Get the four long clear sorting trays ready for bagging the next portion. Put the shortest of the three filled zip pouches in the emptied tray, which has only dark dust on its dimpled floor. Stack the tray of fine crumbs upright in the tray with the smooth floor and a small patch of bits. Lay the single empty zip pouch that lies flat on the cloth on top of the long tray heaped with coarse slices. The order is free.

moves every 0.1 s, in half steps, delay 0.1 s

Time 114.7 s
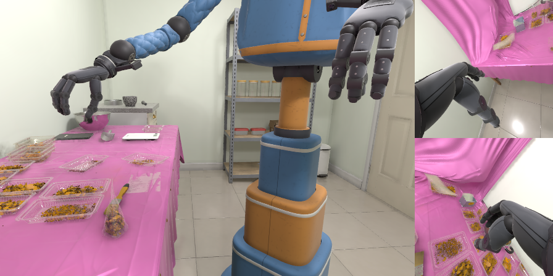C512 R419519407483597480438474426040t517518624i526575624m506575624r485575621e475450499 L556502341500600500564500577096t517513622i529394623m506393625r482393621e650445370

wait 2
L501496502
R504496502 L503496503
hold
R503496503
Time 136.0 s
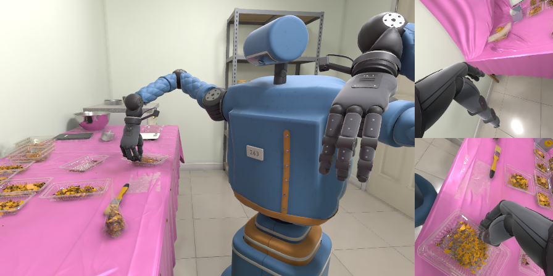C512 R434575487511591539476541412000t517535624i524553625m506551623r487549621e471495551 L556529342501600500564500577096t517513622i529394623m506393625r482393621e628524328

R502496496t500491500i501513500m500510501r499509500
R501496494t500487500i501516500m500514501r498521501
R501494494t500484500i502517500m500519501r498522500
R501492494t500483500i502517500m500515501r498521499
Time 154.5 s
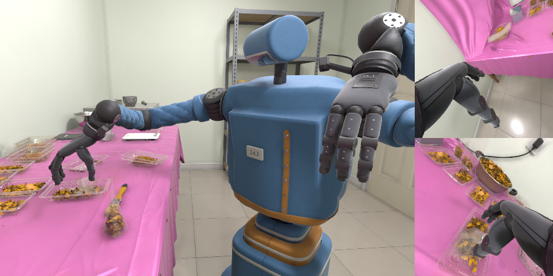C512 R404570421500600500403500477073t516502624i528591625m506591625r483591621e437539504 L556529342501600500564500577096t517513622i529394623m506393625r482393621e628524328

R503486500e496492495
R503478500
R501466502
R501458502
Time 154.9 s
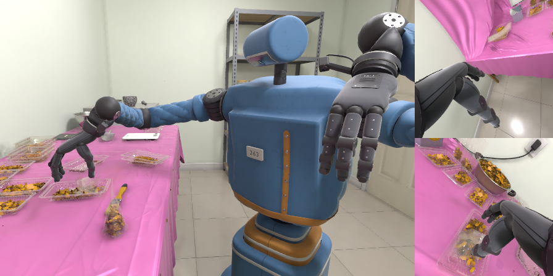C512 R404567421500600500403500477073t516502624i528591625m506591625r483591621e437537504 L556529342501600500564500577096t517513622i529394623m506393625r482393621e628524328

R501454502
R501450502
R501454502
R503464500
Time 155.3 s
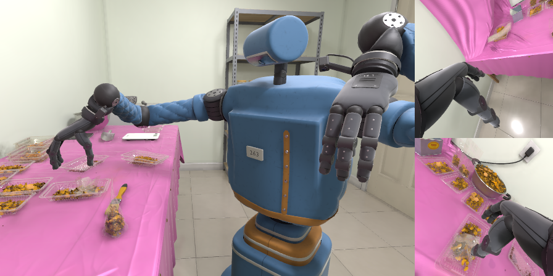C512 R404557421500600500403500477073t516502624i528591625m506591625r483591621e436535502 L556529342500600500564500577096t517513622i529394623m506393625r482393621e628524328

R503478500
hold
hold
hold
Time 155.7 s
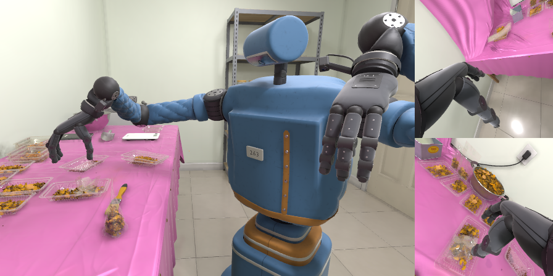C512 R404554421500600500403500477073t516502624i528591625m506591625r483591621e435533500 L556529342501600500564500577096t517513622i529394623m506393625r482393621e628524328

hold
hold
hold
hold
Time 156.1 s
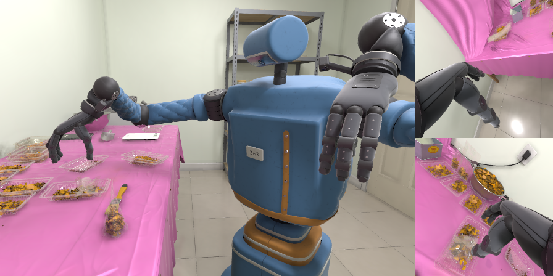C512 R404554421500600500403500477073t516502624i528591625m506591625r483591621e435533500 L556529342501600500564500577096t517513622i529394623m506393625r482393621e628524328

hold
hold
hold
hold
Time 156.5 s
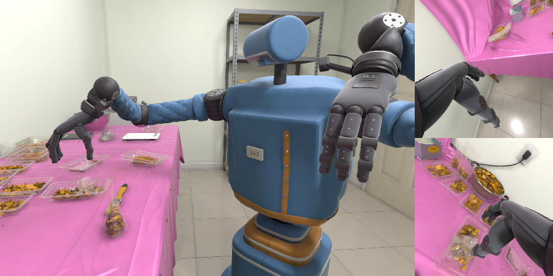C512 R404554421500600500403500477073t516502624i528591625m506591625r483591621e435533500 L556529342501600500564500577096t517513622i529394623m506393625r482393621e628524328

hold
hold
hold
hold
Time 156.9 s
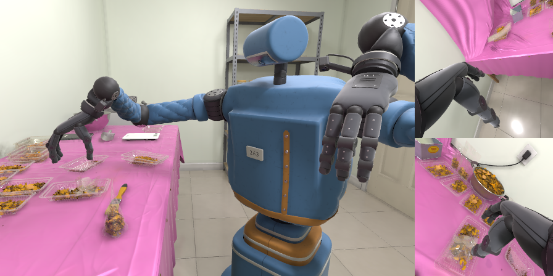C512 R404554421500600500403500477073t516502624i528591625m506591625r483591621e435533500 L556529342500600500564500577096t517513622i529394623m506393625r482393621e628524328

hold
hold
hold
hold
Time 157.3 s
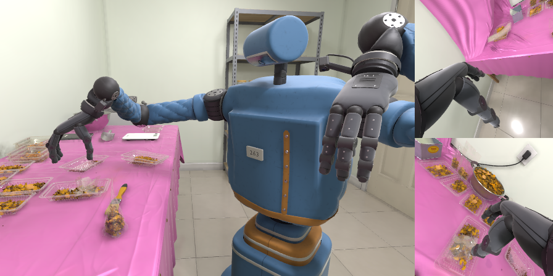C512 R404554421500600500403500477073t516502624i528591625m506591625r483591621e435533500 L556529342501600500564500577096t517513622i529394623m506393625r482393621e628524328

hold
hold
hold
hold
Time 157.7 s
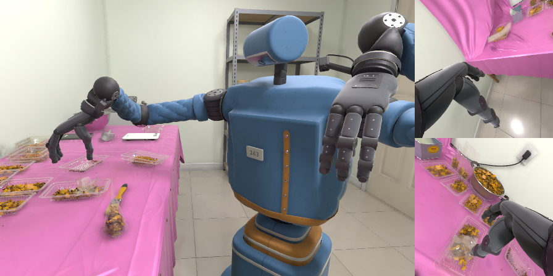C512 R404554421500600500403500477073t516502624i528591625m506591625r483591621e435533500 L556529342501600500564500577096t517513622i529394623m506393625r482393621e628524328

hold
hold
hold
hold
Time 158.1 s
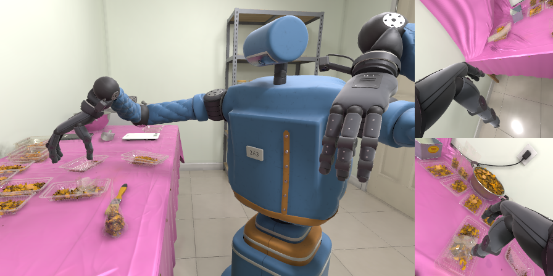C512 R404554421500600500403500477073t516502624i528591625m506591625r483591621e435533500 L556529342501600500564500577096t517513622i529394623m506393625r482393621e628524328

hold
hold
hold
hold
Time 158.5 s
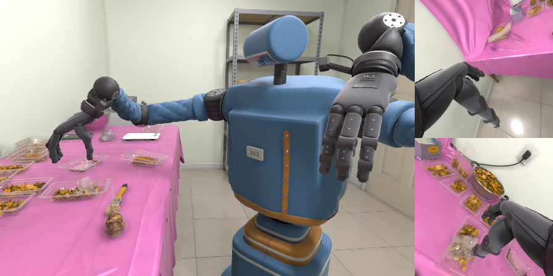C512 R404554421500600500403500477073t516502624i528591625m506591625r483591621e435533500 L556529342501600500564500577096t517513622i529394623m506393625r482393621e628524328

hold
hold
hold
hold
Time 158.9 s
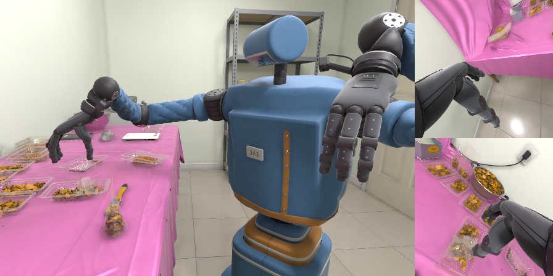C512 R404554421500600500403500477073t516502624i528591625m506591625r483591621e435533500 L556529342501600500564500577096t517513622i529394623m506393625r482393621e628524328

R517476483500498500500t500502500i500499500m500497500r500498500
R538454464t500508500i499493500m500492500r501492500
R559446443500498500500t500511500i499490500m500489500r501489500e490482425
R575450428500496500500t500510500i499490500m500495500r500495500e492460418
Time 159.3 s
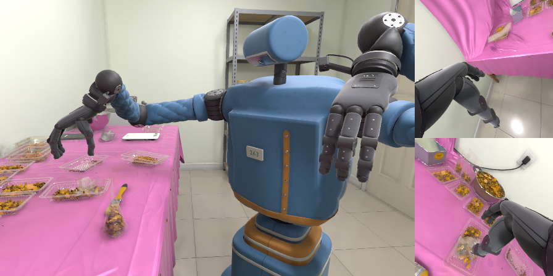C512 R410548415500600500403500476063t516507624i527587625m506586625r484586621e435533495 L556529342501600500564500577096t517513622i529394623m506393625r482393621e628524328

R585466417500494500500t500503500i500497500m500495500r500496500e497446417
R588484415500494500500t500503500i500497500e502440421
R589496413500494500500t501504500i500497500e508440418
R589496413t500501500i500498500r500499500e517436414
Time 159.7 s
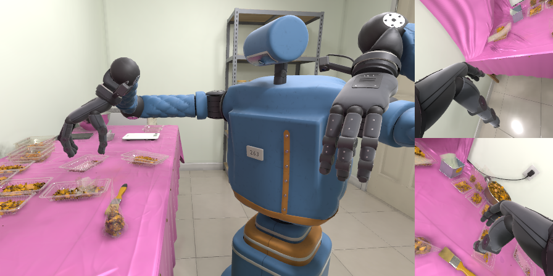C512 R428542397500600500404500472050t517513624i527580625m506579625r484580621e434522478 L556529342501600500564500577096t517513622i529394623m506393625r482393621e628524328

R589498416500496500500e525432414
R581504423499494498500t500499500e532436422
R558520447499496498500e524470444
R531532475
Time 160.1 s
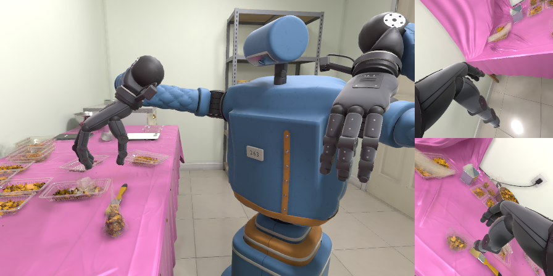C512 R447544379500600501405500469048t517514624i526578625m506579625r484580621e439507460 L556529341500600500564500577096t517513622i529394623m506393625r482393621e627524328

R511526491
hold
hold
hold
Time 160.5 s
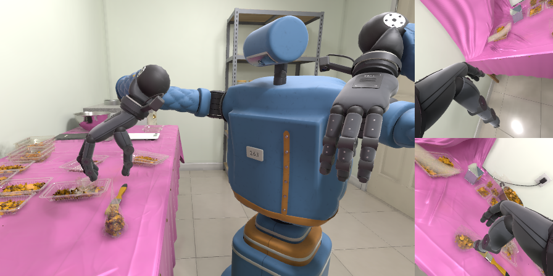C512 R449548376500600500405500469048t517514624i526578625m506579625r484580621e440508456 L556529342500600500564500577096t517513622i529394623m506393625r482393621e627524328

hold
hold
hold
hold
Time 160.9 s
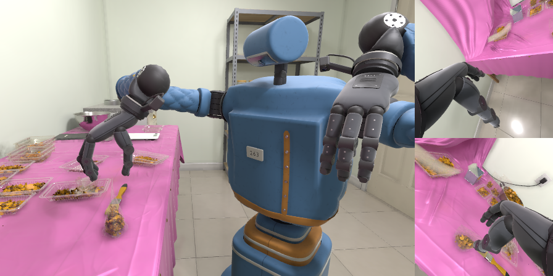C512 R449548376500600500405500469048t517514624i526578625m506579625r484580621e440508456 L556529342500600500564500577096t517513622i529394623m506393625r482393621e627524328

hold
R500510503500496500500
R500526503
R500534503500498500500
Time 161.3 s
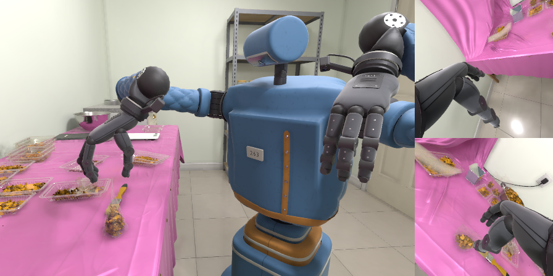C512 R449550376500600500406500467048t517514624i526578625m506579625r484580621e440509456 L556529342500600500564500577096t517513622i529394623m506393625r482393621e627524328

R500534503
R500528503
R500522503
R501512502
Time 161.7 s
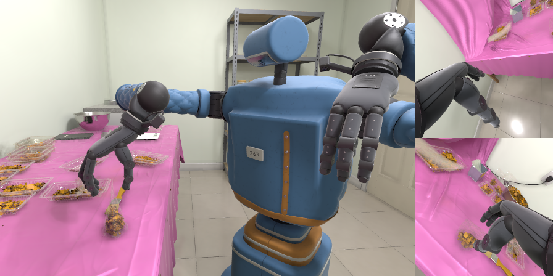C512 R449557376500600501406500467048t517514624i526578625m506579625r484580621e439513457 L556529342500600500564500577096t517513622i529394623m506393625r482393621e627524328

hold
hold
hold
Rt500503500i500496500m500497500r500497500
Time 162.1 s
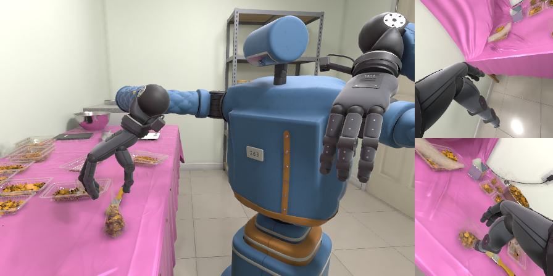C512 R449559376500600500406500467048t517514624i526578625m506579625r484580621e439514457 L556529342500600500564500577096t517513622i529394623m506393625r482393621e627524328

Rt500505500i499494500m500495500r500495500
Rt500505500i499494500m500495500r500495500
Rt500505500i499493500m500495500r500495500
Rt500504500i499493500m500495500r500494500
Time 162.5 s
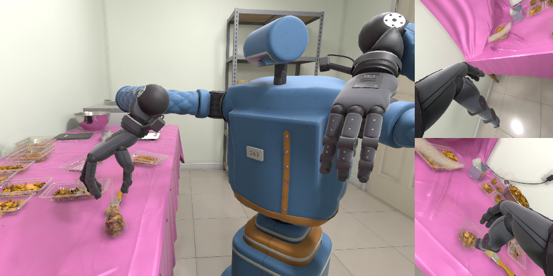C512 R449559376500600500406500467038t517519624i526572625m506574625r485575621e439514457 L556529342500600500564500577096t517513622i529394623m506393625r482393621e627524328

Rt500504500i499493500m500495500r500494500
Rt500504500i499493500m500495500r500494500
Rt500505500i499493500m500495500r501494500
Rt500505500i499493499m500495500r501494500
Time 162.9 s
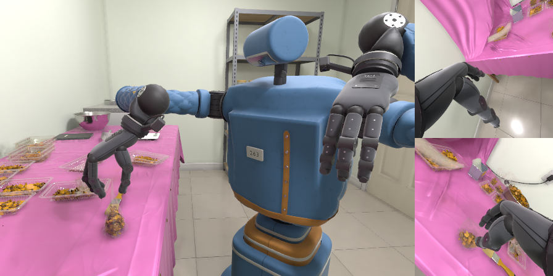C512 R449559376500600500406500467025t517524624i525563625m506568625r486567621e439514457 L556529342500600500564500577096t517513622i529394623m506393625r482393621e627524328

Rt500505500i499492499m500495500r501494500
Rt500505500i499493500m500495500r501494500
Rt500506500m500495500r501494500
Rt500506500i500496500m500495500r501494500
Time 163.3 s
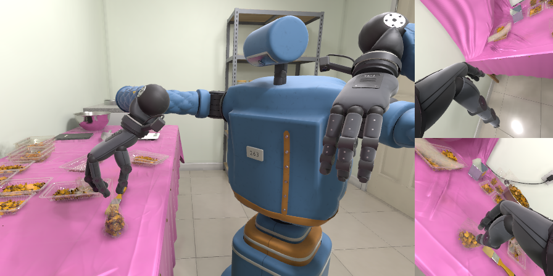C512 R449559376500600500406500467012t517530624i524555625m506561625r486560621e439514457 L556529342500600500564500577096t517513622i529394623m506393625r482393621e627524328

Rt500506500m500494500r501494500
Rt500506500m500494500r500494499
Rt500506500i500495499m500494500r501494499
Rt500506500m500494500r501494500
